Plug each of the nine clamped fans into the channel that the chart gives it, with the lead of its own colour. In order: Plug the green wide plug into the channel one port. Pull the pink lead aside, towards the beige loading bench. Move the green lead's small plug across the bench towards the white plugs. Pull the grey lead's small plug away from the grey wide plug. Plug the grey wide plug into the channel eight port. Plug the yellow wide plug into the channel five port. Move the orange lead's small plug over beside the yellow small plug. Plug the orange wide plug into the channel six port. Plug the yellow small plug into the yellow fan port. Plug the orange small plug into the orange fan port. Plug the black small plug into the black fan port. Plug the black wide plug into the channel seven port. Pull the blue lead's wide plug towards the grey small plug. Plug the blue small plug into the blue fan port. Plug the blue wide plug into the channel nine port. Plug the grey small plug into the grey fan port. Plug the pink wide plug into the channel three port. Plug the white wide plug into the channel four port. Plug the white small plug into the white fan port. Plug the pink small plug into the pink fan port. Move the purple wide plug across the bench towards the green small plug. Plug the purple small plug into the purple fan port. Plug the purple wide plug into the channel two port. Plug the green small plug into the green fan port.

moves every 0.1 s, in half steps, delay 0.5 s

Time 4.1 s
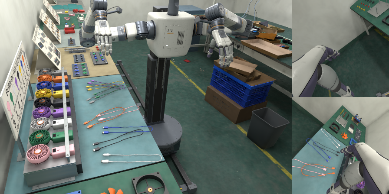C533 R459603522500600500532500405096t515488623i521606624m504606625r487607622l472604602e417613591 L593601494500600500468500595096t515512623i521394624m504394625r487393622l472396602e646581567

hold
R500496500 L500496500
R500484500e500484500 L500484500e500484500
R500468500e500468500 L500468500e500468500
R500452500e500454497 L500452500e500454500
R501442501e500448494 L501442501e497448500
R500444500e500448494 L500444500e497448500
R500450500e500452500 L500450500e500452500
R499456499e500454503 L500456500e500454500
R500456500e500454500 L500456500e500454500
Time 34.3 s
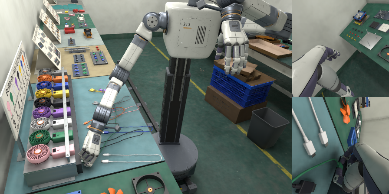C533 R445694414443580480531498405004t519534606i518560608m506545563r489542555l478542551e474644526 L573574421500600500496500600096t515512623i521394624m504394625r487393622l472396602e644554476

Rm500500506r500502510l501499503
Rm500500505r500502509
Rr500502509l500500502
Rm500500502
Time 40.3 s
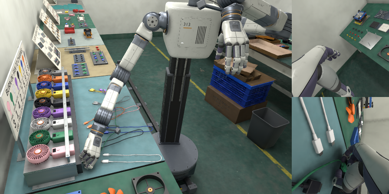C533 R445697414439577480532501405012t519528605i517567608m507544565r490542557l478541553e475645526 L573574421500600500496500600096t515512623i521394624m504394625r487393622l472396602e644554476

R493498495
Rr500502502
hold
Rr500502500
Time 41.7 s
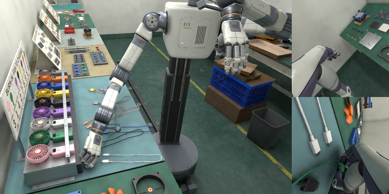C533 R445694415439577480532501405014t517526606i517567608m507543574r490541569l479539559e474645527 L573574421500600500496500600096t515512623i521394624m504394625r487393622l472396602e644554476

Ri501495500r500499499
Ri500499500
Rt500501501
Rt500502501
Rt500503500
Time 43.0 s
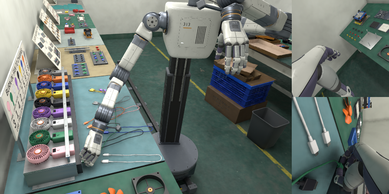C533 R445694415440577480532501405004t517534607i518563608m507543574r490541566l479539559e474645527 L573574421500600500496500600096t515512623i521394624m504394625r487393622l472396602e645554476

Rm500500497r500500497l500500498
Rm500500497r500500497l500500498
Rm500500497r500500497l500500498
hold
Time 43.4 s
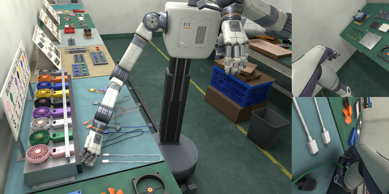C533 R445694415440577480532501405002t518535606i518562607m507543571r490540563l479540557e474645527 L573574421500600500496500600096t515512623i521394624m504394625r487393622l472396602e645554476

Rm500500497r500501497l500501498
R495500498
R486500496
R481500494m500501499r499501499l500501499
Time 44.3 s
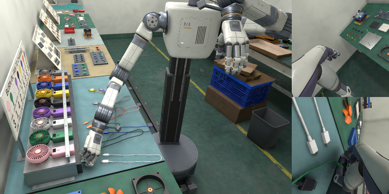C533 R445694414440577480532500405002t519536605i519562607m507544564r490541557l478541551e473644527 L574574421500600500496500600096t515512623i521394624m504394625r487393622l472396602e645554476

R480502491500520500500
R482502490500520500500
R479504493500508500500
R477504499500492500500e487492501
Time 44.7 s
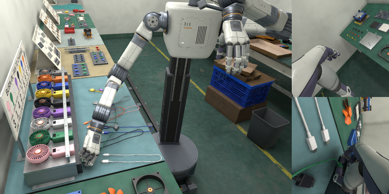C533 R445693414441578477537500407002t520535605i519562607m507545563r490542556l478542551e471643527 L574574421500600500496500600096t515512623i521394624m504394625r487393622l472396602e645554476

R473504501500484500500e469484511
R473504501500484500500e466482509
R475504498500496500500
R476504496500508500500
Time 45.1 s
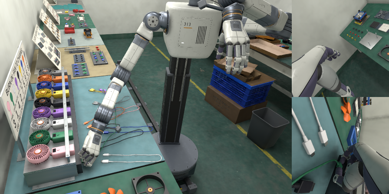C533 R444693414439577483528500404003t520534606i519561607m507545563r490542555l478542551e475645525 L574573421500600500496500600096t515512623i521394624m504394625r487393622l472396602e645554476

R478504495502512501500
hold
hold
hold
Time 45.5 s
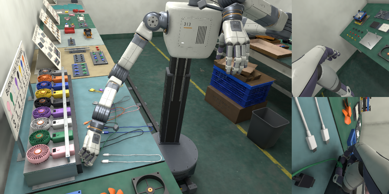C533 R444693414441577476537500407003t520534605i519561607m507545563r490542556l478542551e472643527 L574574421500600500496500600096t515512623i521394624m504394625r487393622l472396602e645554476

R485502495
R493500495
R497498497
R499498497
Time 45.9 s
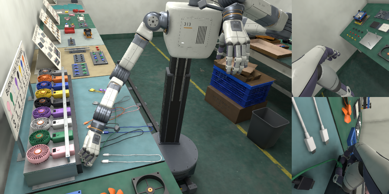C533 R444693414439577479533500406003t520534606i519561607m507545563r490542555l478542551e474644526 L574573421500600500496500600096t515512623i521394624m504394625r487393622l472396602e645554476

R499498497
hold
hold
hold
R493500497
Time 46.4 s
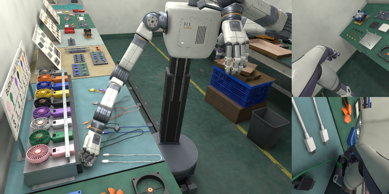C533 R444693414439577480532501405003t520534606i519561607m507545563r490542555l478542551e474644526 L573574421500600500496500600096t515512623i521394624m504394625r487393622l472396602e644554476

R489500495
R486500496
R485500495t500515492i502486493
R489500495t500505498i501495498
R492500494t500499500i500501500
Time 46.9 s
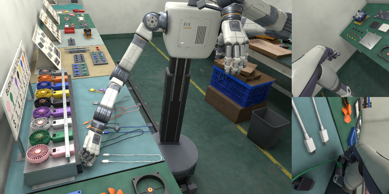C533 R444693414439577480532501405003t520534606i519561607m507545563r490542556l478542551e474644526 L573574421500600500496500600096t515512623i521394624m504394625r487393622l472396602e644554476

R493500495t499496501i499503500
Rt499495501i499506500
Rt498493500i499506500m500499505r500499502l500499504
Rt498495500i499504500m500500506r500498507l500499503
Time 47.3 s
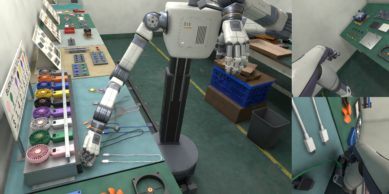C533 R444693414440577480532501405003t520534606i519561607m507545563r490542555l478542551e474644526 L574573421500600500496500600096t515512623i521394624m504394625r487393622l472396602e645554476

Rt499498500m500500506r500498507l501498506
Rt499500500m500500506r500499511l501499503
Rr500500509l500500503
R506492502m500500503r500501507l500500502
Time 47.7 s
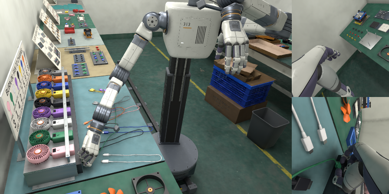C533 R444693413439577480532500405008t519530607i519564607m507545563r490542555l478542551e474644526 L573574421500600500496500600096t515512623i521394624m504394625r487393622l472396602e645554476

R519468506r500501504
R536436512r500500501
R549412517r500501498l501500501
R560400522m500500501r500501497
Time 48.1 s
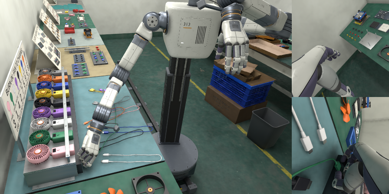C533 R443693413439577480532500405014t518526607i518568607m507544571r490540563l479539557e474644526 L573574421500600500496500600096t515512623i521394624m504394625r487393622l472396602e645554476

R565398522r500500498
R565400522r500500498
R565402522r500499498
R567398521e513502484
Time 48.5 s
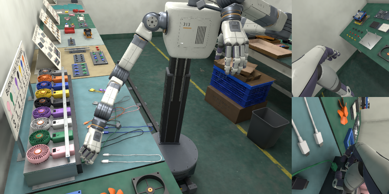C533 R447687414439577480532500405014t517526606i518568607m507544574r490540571l478539558e473645528 L573574420500600500496500600096t515512623i521394624m504394625r487393622l472396602e645554476

R567398521
R563404521
R554416517
R538442512
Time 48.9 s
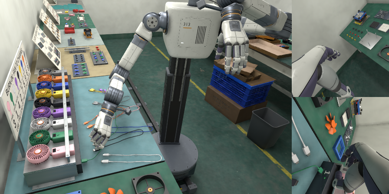C533 R458668419439577480532500405014t517526606i518568607m507544574r490541568l479539559e473645530 L573574421500600500496500600096t515512623i521394624m504394625r487393622l472396602e645554476

R519470506
hold
hold
hold
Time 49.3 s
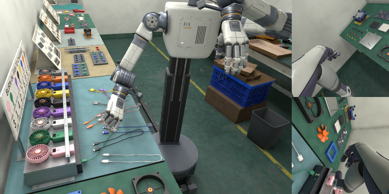C533 R471649423439577480532500405014t517526606i518568607m507544574r490540566l479539559e475645527 L573574421500600500496500600096t515512623i521394624m504394625r487393622l472396602e645554476

hold
R498502499500502500500
R497504503500504500500
R492508508500508500500e491498507
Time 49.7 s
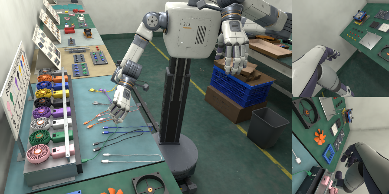C533 R476641424439577480532500405014t517526606i518568607m507544574r490540566l479539559e476644523 L573574421500600500496500600096t515512623i521394624m504394625r487393622l472396602e645554476

R486514511500512500500e482494512
R480518515500516500500e474492515
R476522520499518502500e470490520
R474526526498522504500e466488522
R468530529497526503500e460482526
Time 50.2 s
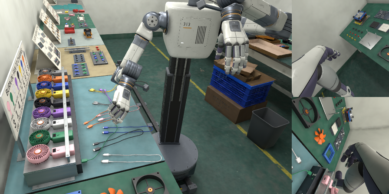C533 R475642425439577481530501405014t517526606i518568607m507544574r490540566l479539559e477645523 L573574421500600500496500600096t515512623i521394624m504394625r487393622l472396602e645554476

R464532532496528505500e457480529
R458534536493532506500e453474532
R454534541490532509500e451470533
R450532544485532509500e447464536
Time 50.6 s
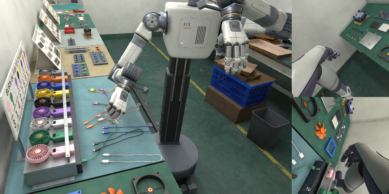C533 R471645428437577487520500402014t517526606i518568607m507544574r490540566l479539559e472643526 L573574421500600500496500600096t515512623i521394624m504394625r487393622l472396602e645554476

R448532549482532512500e445460537
R445528550477532512500e445454537
R442528553473528512500e445448537
R441524555470524513500e445440537
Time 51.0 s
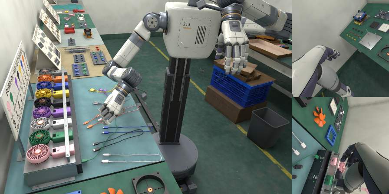C533 R464652435433574497500497400014t517526606i518568607m507544574r490540566l479539559e464640531 L573574421500600500496500600096t515512623i521394624m504394625r487393622l472396602e645554476

R442520558468520514500e446434533
R441516561464516517500e448428530
R441514566464510517500e450424529
R442512573464502517500e454418526
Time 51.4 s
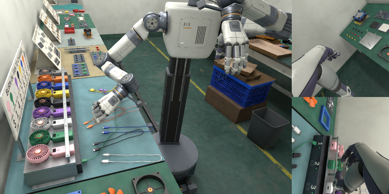C533 R454657445428569503481483403014t517526606i518568607m507544574r490540566l479539559e454632539 L573574421500600500496500600096t515512623i521394624m504394625r487393622l472396602e645554476

R442510582466494518500e459414524
R443510595470486520500e463408519
R442508612473478521500e467400512
R447504632481468522500e472398503
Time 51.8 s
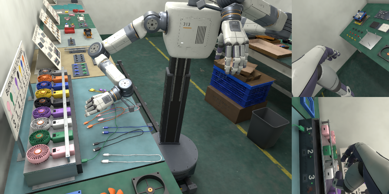C533 R442661456421561497472460413014t517526606i518568607m507544574r490540566l479539559e443620545 L573574421500600500496500600096t515512623i521394624m504394625r487393622l472396602e645554476

R453500648491460520500
R465498655505456513500
R477496658516456507500
R489496656526460500500
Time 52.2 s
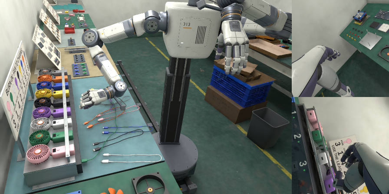C533 R431662472415549480483439423014t517526606i518568607m507544574r490540566l479539559e435603550 L573574421500600500496500600096t515512623i521394624m504394625r487393622l472396602e645554476

R499496657535464495500
R506494656541470492500
R512492653546474490500e502466490 Le498500499
R516488649548480490500e501472492
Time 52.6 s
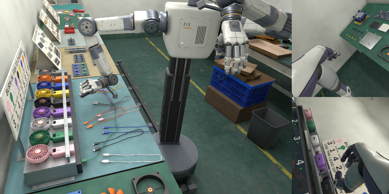C533 R423662499419538455511436424014t517526606i518568607m507544574r490540566l479539559e431584550 L573574421500600500496500600096t515512623i521394624m504394625r487393622l472396602e645554476

R519484641546484490500e502476496
R520478633546490490500
R519472617542492490500
R517470601539494491500
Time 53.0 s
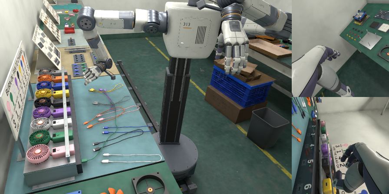C533 R423661529433552448529454416014t517526606i518568607m507544574r490540566l479539559e431573546 L573574421500600500496500600096t515512623i521394624m504394625r487393622l472396602e645554476

R514470587532494492500
R513472571527496494500
R510474557520498494500
R508480541515498496500
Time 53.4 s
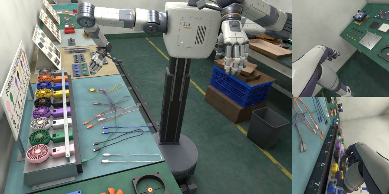C533 R427658556442571460536478409014t517526606i518568607m507544574r490540566l479539559e431568545 L573574421500600500496500600096t515512623i521394624m504394625r487393622l472396602e645554476

R505486524510500498500
hold
R501498503503500499500
hold
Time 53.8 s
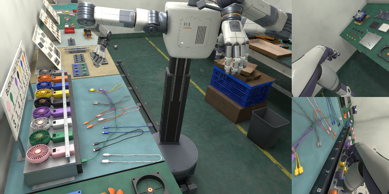C533 R430652572447580474538495408014t517526606i518568607m507544574r490540566l479539559e431567543 L573574421500600500496500600096t515512623i521394624m504394625r487393622l472396602e645554476

hold
R493524497
R486550496
R479580493
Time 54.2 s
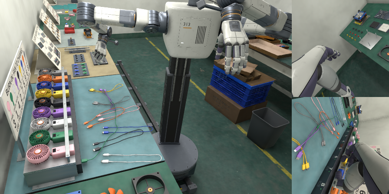C533 R431650577448583478538500408014t517526606i518568607m507544574r490540566l479539559e431566543 L573574421500600500496500600096t515512623i521394624m504394625r487393622l472396602e645554476

R475594491
R472602490
R474598491
R479586493
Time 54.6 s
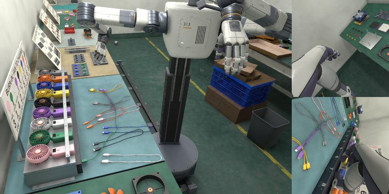C533 R430652577449583478539500408014t517526606i518568607m507544574r490540566l479539559e431566543 L573574421500600500496500600096t515512623i521394624m504394625r487393622l472396602e645554476

R483566493
R491538496
hold
hold
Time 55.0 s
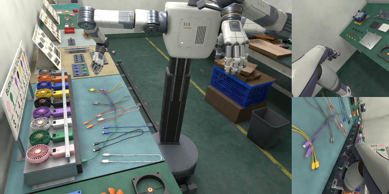C533 R425670575449583478539500408014t517526606i518568607m507544574r490540566l479539559e430573549 L573574421500600500496500600096t515512623i521394624m504394625r487393622l472396602e645554476

hold
hold
hold
R513478501503502493500
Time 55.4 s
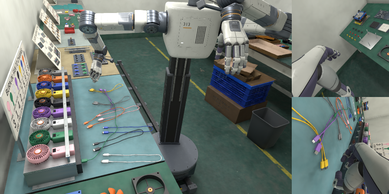C533 R423681574449583478539500408014t517526606i518568607m507544574r490540566l479539559e430580554 L573574421500600500496500600096t515512623i521394624m504394625r487393622l472396602e645554476

R527452503507504484500
R542426503510504472500
R549414502513506466500
R551410503513506464500
R551410503513506464500
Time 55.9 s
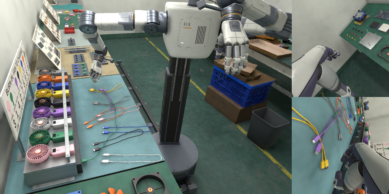C533 R423681574449583479539500408014t517526606i518568607m507544574r490540566l479539559e430580554 L573574421500600500496500600096t515512623i521394624m504394625r487393622l472396602e645554476

R544422504512506468500
R536438503509504474500
R522464501505502485500
hold
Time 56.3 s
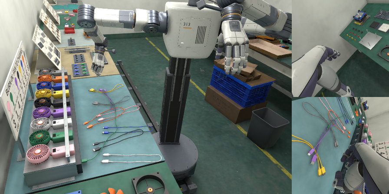C533 R431668575464592486535500406014t517526606i518568607m507544574r490540566l479539559e431570546 L573574421500600500496500600096t515512623i521394624m504394625r487393622l472396602e645554476

hold
hold
hold
hold
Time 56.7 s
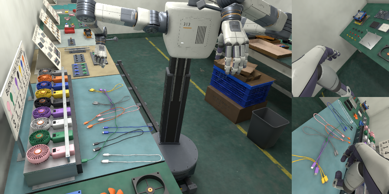C533 R440654576482598494532501405014t517526606i518568607m507544574r490540566l479539559e433560537 L573574421500600500496500600096t515512623i521394624m504394625r487393622l472396602e645554476

R508510477500510500500t500505500i500496501
R516520454500520500500
R523532432500530500500i500495500
R526536420499536502500t500502500i500496500
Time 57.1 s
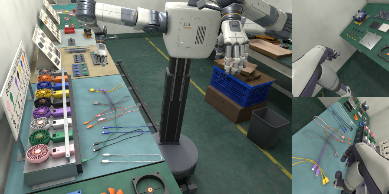C533 R441653576483598495532500405014t517526606i518568607m507544574r490540566l479539559e433560535 L573574421500600500496500600096t515512623i521394624m504394625r487393622l472396602e645554476

R529538414499538502500
R529538412499538502500t500502500
R530538415501538503500t500500499i500497499
R530538415501538503500t501504497i501493496m500500497r500501498l500500499
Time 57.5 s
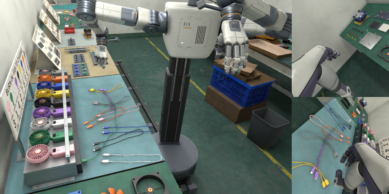C533 R442655570483598496524500403009t517530607i518564608m507544574r490540566l479539559e434558534 L573574421500600500496500600096t515512623i521394624m504394625r487393622l472396602e645554476

R529540414499538502500t500501499i500498499m499500500r500500499l500499500
R529538414499538502500t500500501i499502501r500500501
R525532428499538502500i499504502r500500501l500500501
R520528439499538502500
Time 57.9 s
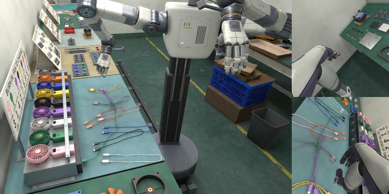C533 R448663554481598500499500400005t517532607i518561608m507544574r490540566l479539559e436553532 L573574421500600500496500600096t515512623i521394624m504394625r487393622l472396602e644554476

R518530443499536502500
R521536437500534500500
R526546426500532500500
R525554422500528500500
